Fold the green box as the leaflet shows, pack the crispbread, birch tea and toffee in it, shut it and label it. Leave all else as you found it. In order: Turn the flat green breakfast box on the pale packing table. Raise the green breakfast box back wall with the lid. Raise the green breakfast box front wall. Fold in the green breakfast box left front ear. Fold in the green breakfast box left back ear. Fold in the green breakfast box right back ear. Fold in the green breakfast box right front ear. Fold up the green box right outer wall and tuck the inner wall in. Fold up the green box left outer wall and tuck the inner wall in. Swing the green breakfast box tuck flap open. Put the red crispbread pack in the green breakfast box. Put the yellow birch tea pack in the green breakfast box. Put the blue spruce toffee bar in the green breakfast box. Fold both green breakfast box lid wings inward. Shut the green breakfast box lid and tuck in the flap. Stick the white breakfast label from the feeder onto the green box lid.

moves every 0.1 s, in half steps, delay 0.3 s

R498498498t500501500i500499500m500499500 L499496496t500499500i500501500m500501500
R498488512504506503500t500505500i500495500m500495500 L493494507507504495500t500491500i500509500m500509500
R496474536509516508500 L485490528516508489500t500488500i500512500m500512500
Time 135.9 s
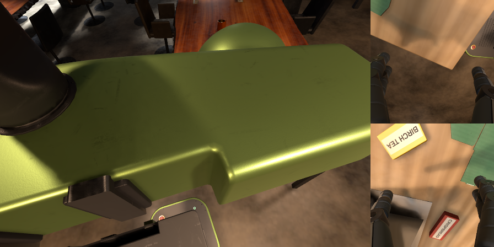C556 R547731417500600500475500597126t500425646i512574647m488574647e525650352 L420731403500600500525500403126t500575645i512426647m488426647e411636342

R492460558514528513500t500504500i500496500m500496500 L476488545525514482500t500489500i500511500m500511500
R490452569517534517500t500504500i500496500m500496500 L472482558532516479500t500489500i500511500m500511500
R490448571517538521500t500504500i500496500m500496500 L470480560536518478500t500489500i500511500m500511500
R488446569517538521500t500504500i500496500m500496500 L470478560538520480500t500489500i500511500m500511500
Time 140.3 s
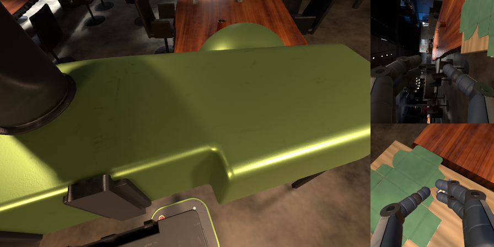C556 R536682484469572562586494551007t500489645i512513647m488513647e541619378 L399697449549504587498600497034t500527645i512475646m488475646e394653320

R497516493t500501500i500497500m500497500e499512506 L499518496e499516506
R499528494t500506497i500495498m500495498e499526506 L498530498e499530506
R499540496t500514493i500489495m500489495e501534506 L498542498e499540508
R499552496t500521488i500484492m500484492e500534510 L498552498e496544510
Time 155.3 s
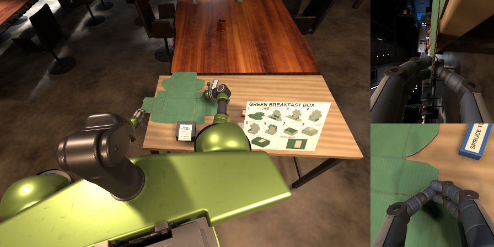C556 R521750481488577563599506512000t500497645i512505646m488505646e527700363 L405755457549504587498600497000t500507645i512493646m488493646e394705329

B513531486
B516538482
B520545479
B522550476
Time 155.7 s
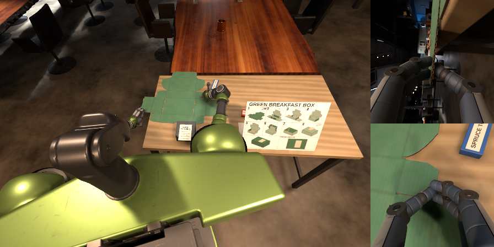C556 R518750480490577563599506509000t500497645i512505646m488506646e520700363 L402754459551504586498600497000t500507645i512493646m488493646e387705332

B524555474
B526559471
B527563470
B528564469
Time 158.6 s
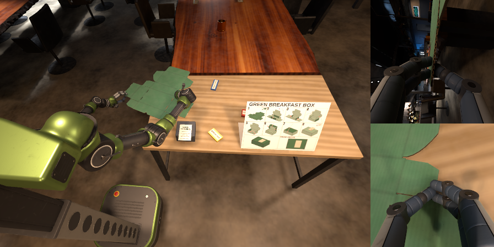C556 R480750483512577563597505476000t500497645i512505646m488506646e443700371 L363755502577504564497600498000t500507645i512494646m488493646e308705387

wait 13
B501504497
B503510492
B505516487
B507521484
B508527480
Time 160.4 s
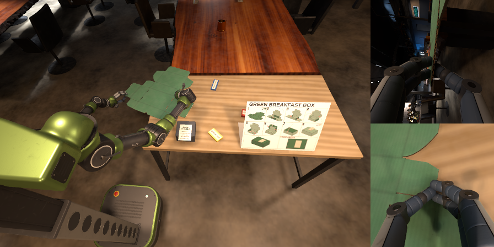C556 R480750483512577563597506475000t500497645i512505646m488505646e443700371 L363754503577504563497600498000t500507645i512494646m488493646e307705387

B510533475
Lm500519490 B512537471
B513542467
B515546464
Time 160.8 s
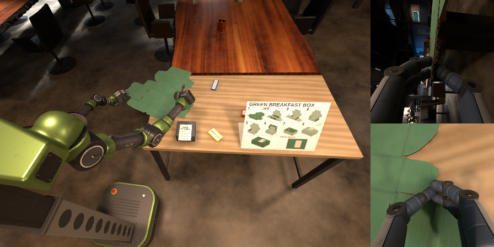C556 R480750480515577562595506470000t500497645i512505646m488505646e438700371 L364755506581504559497600498000t500507645i512493646m488493646e303705393

B517551460
B518554457
B519558455
B520561453
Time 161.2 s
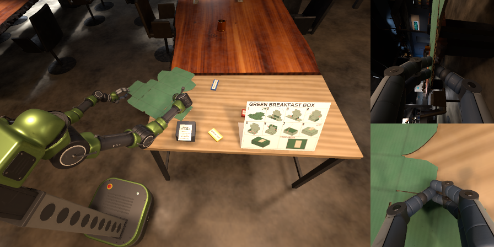C556 R479750474522577560591506459000t500497645i512505646m488505646e423700370 L367754513587504549497600498000t500507645i512494646m488493646e293705409

B522564450
B523566447
B523568446
B523570446
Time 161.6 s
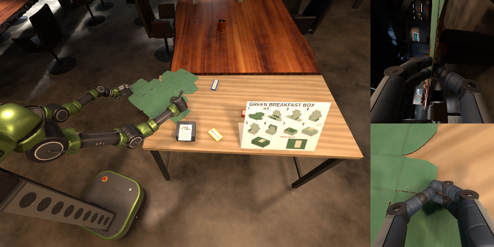C556 R477750467529577557585506448000t500497645i512505646m488505646e412700371 L371754519592504538497600499000t500507645i512493646m488493646e286705423

B524571445
B525571444
B525571444
B524570445
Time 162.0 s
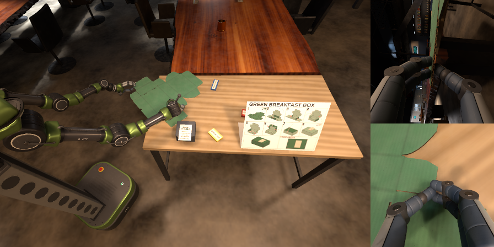C556 R474750459538577551576506435000t500497645i512505646m488505646e394700374 L378754528597504523497600499000t500507645i512493646m488493646e278705445

B524569445
B523568446
B523567447
B522565449
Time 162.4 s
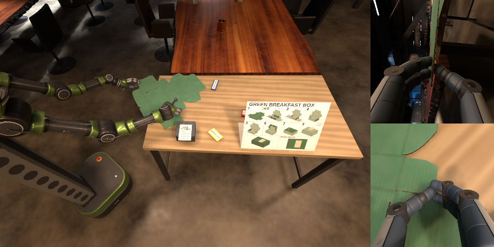C556 R469750450547577543563505422000t500497645i512505646m488505646e372700383 L387755536600503504497600500000t500507645i512493646m488493646e273705476

B521562452
B519559454
B518555457
B517551460
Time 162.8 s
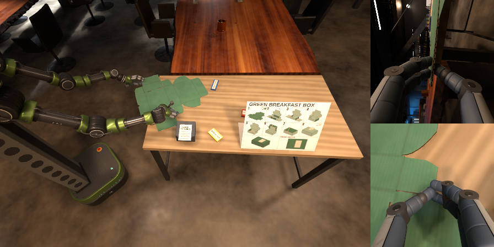C556 R464750444552577537552505414000t500497645i512505646m488505646e361700389 L394755540600503491497600500000t500507645i512493646m488493646e274705494

B516547463
B514543466
B512538470
B510533474
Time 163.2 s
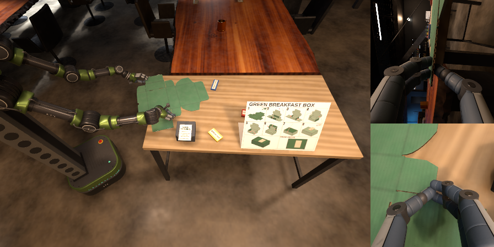C556 R458750439557577529539505408000t500497645i512505646m488505646e347700400 L403755544597503477497600501000t500507645i512493646m488493646e277705518

B509528478
B507523482
B505517487
B503511492
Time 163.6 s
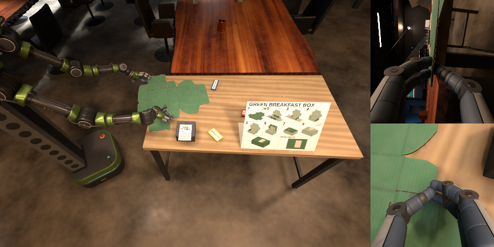C556 R455750437559577524532505405000t500497645i512505646m488505646e341700407 L408755545595503469497600501000t500507645i512493646m488493646e281705529

B501505496
hold
hold
hold
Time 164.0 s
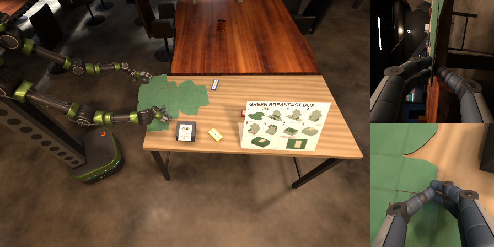C556 R453750436560577522529505404000t500497645i512505646m488505646e339700409 L409755546594503467497600501000t500507645i512493646m488493646e282705533

hold
hold
hold
hold
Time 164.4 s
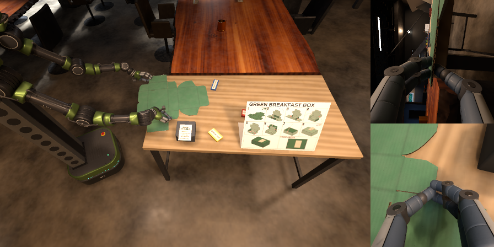C556 R453750435560577523529506404000t500497645i512505646m488505646e339700409 L410754545594504467497600501000t500507645i512493646m488493646e282705533

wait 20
Lt500480489
hold
hold
hold
hold
hold
hold
hold
hold
hold
hold
hold
hold
hold
hold
hold
hold
B501504497
B505515488
B510530476
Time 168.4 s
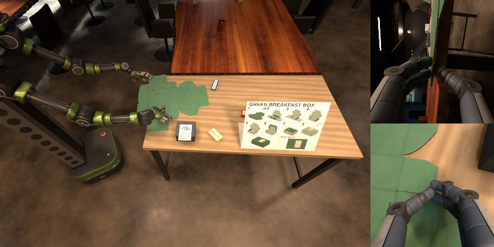C556 R453750436560577522529505404000t500497645i512505646m488505646e339700409 L410755545594504467497600501000t500507645i512494646m488493646e282705533

B515543466
B517549461
B518550460
R498498498 B516543465
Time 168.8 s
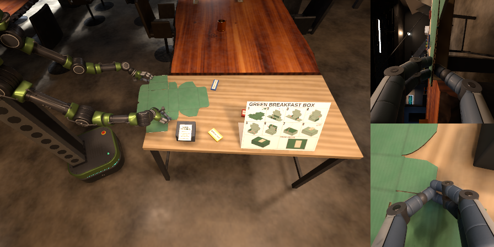C556 R452750433561577521526506404000t500497645i512505646m488505646e336700412 L412754545593504464497600502000t500507645i512494646m488493646e284705538

B511531474
B505515487
hold
hold
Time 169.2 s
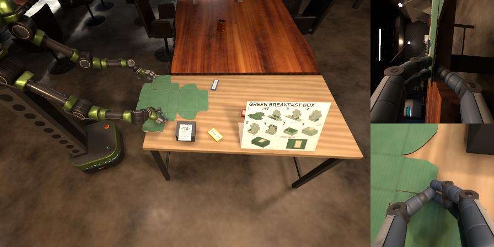C556 R447750433562577513515505401000t500497645i512505646m488505646e330700422 L420755548588503453497600501000t500507645i512494646m488493646e292705553

hold
hold
hold
hold
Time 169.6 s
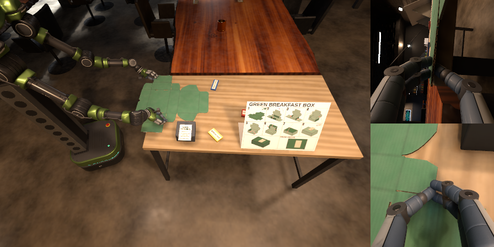C556 R446750430563577512512506401000t500497645i512505646m488505646e328700424 L421754546587504451497600502000t500508645i512494646m488493646e293705556

hold
hold
hold
hold
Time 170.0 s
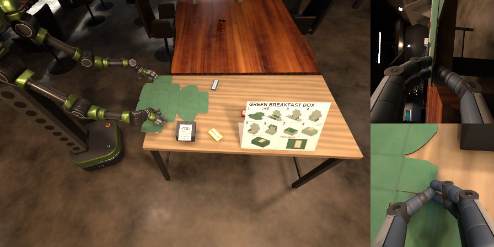C556 R446750431563577512512505401000t500497645i512505646m488505646e328700424 L421755547587503451497600502000t500508645i512494646m488493646e293705556

hold
hold
hold
hold
hold
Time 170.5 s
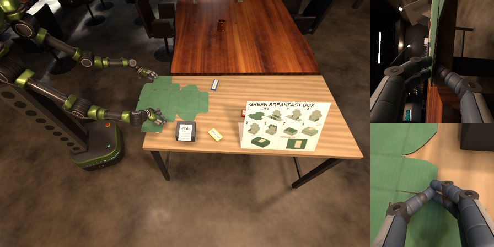C556 R446750431563577512512505401000t500497645i512505646m488505646e328700424 L421755546587504451497600502000t500507645i512494646m488493646e293705556

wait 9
R505476495 Lt500482491i500515493m500518491
R514452488 Lt500492496i500507497m500508496
R514420486 Lt500501500i500499500m500499500
R508408491 L493498503t500502500i500498500m500498500
R501428496 L476496512t500502500i500497500m500497500
R498458500 L455492525t500503500i500496500m500496500
L440478533t500509500i500491500m500491500
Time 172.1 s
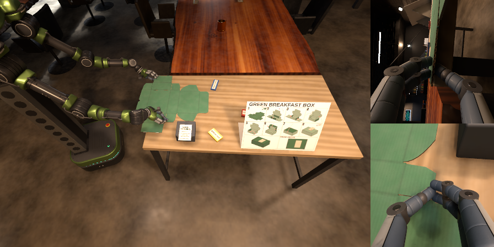C556 R448742429563577512512505401000t500497645i512505646m488505646e330698423 L421755546587504451497600502000t500510645i512492646m488492646e293705556

L438456534t500512500i500488500m500489500
L444430529t500509500m500491500
L456414523
L471432513
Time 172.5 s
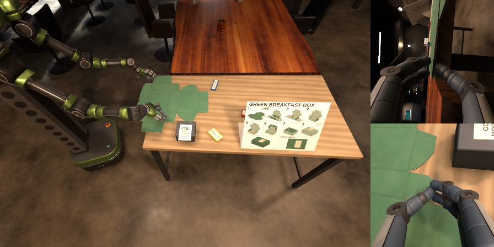C556 R448735429563577512512505401000t500497645i512505646m488505646e331697423 L415753550587504451497600502013t500516645i512486646m488486646e284711556

L485462508
hold
hold
hold
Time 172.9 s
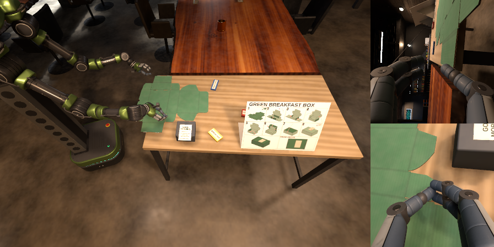C556 R448735429563577512512506401000t500497645i512505646m488505646e331697423 L408742554587504451497600502027t500523645i512479646m488479646e277715556

L498498500
hold
hold
hold
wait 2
